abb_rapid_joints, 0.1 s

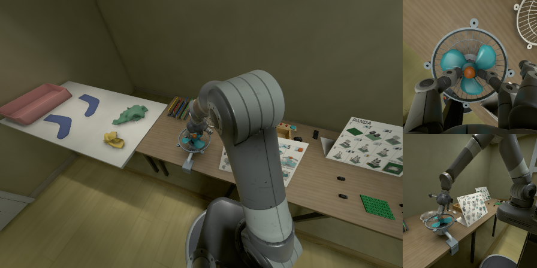R joints -54 29 -15 109 10 36 60, 488 389 168, 15 18 -97, 73 -68 -2, 33, tips 0 -30 175, 30 110 167, 0 27 178, -30 111 168. Torso joints 809. Base. Camera 11 181 851, 58 20 -79, 32 -95 0
MoveAbsJ [-53.8,28.9,-15.3,109.0,9.8,35.7,59.7], vmax, fine, tool0;
g_MoveTo 33.0;
Set_thumb [0.0,-29.7,175.5];
Set_index [30.3,110.1,167.3];
Set_middle [0.0,26.6,177.8];
Set_ring [-30.3,110.7,167.9];
Set_torso [809.2];
Set_base [0.0,0.0,0.0];

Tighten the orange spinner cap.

MoveAbsJ [-55.6,33.0,-17.6,101.5,3.1,48.7,60.0], vmax, fine, tool0;
g_MoveTo 33.2;
Set_thumb [0.0,-30.0,175.4];
Set_index [30.3,120.1,160.3];
Set_middle [0.0,27.1,177.8];
Set_ring [-30.3,123.7,157.9];
